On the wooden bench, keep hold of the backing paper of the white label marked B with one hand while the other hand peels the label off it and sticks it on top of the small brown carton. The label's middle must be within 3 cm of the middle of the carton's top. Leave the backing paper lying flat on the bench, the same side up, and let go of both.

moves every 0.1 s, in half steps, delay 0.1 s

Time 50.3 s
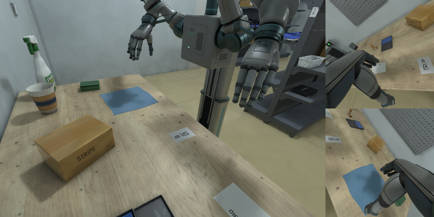C532 R479550443500600501448501415093t515490622i521603619m504605623r487605619l472601598e476482548 L556548349500600500552500585093t515510622i521397619m504395623r487394619l472398598e547465442

hold
Lt507496501i500497499m500499500
Lt534477501i501491496m500490498r500496499
Lt556447489i503477487m500481494r498486493l497496497
Lt553421469i505470479m500465482r497476485l494491493
Lt518411454i505473478m500469481r496470477l491485487
Lt487431459i503485485r497477480l491485485
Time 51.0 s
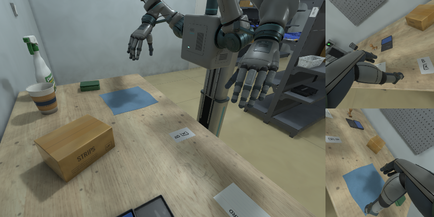C532 R479550443500600501448501415093t515490622i521603619m504605623r487605619l472601598e476482548 L556548349500600500552500585075t570466614i524376608m504376617r486382613l469395596e547465442

Lt480463478i501497497m501490491r498492492l495494493
Lt487489495i498505505r499498497l498498498
Lt495507506i493526521m499513510r500506506l499502502
Lt491522512i491555527m499566521r502545522l500515511
Lt480536511i493575519m501597501r506589508l509556516
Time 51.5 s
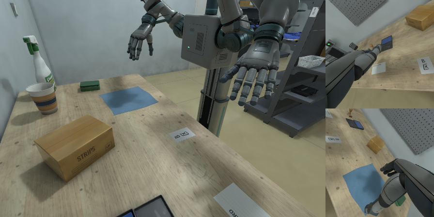C532 R479550443500600501448501415093t515490622i521603619m504605623r487605619l472601598e476482548 L556548349500600500552500585023t560400577i524369602m504356603r483363597l461383585e547465442

Lt469544500i497560507m503591475r508596478l517577496
Lt472534494i500533498m499552466l517568477
Lt482522495i499509498m498521479r503525472l514535471
Lt491508495m501506492r501506490l508510482
Lt497503498i500505499m500503495r500503493l502503492
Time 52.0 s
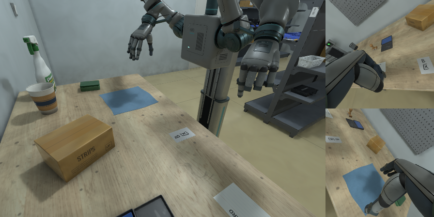C532 R479550443500600501448501415093t515490622i521603619m504605623r487605619l472601598e476482548 L556548349500600500552500585000t526450583i517445621m506461591r491466585l479465579e547465442

Rt507504501i500503499m500501500 Lt498502499
Rt534523501i501509496m500510498r500504498 Lt499502499
Rt556553489i503523487m500522492r498514493l497504497 Lt499502499
Rt553579469i505530479m500532485r497523486l494509493 Lt499501498
Rt518589454i505527478m501531481r496529478l491515487 Li500501500
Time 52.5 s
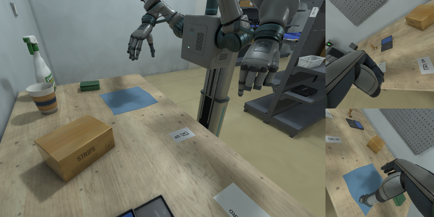C532 R479550443500600501448501415090t546509623i522613615m504614621r487610617l471602598e476482548 L556548349500600500552500585000t522455581i518449620m506464587r491469579l480468571e547465442

Rt488570459i503515485l491515485 Lt499500499
Rt480537478i501503497m500510491l495507493
Rt486511496i498495505m500505495r499506494
Rt494493507i493474520m499485511r499494506l499499501
Rt491478512i491445527m499435521r501459522l501481514
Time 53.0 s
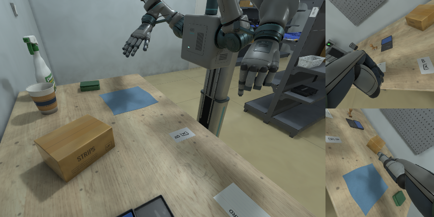C532 R479550443500600501448501415025t561601575i526637597m504646601r483639595l461618585e476482548 L556548349500600500552500585000t521455580i518450619m506464586r491469578l480468571e547465442

Rt481465511i493424519m501404502r506411510l509443516
Rt470456500i497439507m502409474r508404480l517423496
Rt472465493i500461497r506433467l516434476
Rt480476493i501487497m500483479l514466469
Rt491490498i500495499m501495492l508491482
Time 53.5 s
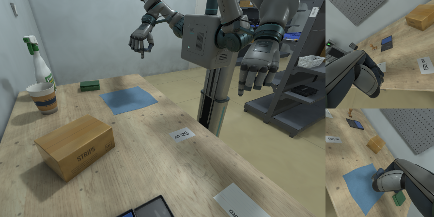C532 R479550443500600501448501415000t532557584i517556621m505541596r490539594l473542590e476482548 L556548349500600500552500585000t521455580i518450619m506464586r491469578l480468571e547465442

Rt495498497m501498496r501497492l502497492
R506504487497496500500t498498498i500497499l501499497 L496504502499506504500
R516512464492490501500 L491512505498516509500
R525518446489486501500r500499498 L487520507496524512500
R531522435486484502500t499500499 L482524509496528515500
